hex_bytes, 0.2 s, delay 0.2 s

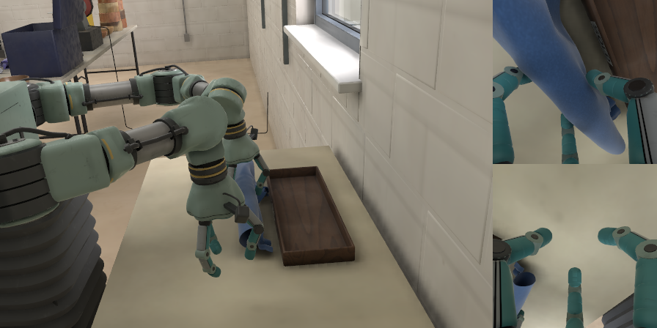R -62 465 720, 10 99 0, -99 10 -3, 60, tips 0 -38 146, 33 19 147, -33 19 146. L -28 518 1079, 14 99 1, 99 -14 6, 71, tips 0 23 147, 39 -36 147, -40 -36 146. Base. Camera 596, -2 38 92, 100 6 0

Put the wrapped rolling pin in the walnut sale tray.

8088018028008008009418008008008008008008008008007F98007FF8008008009C4800800800800800800800800800800800800
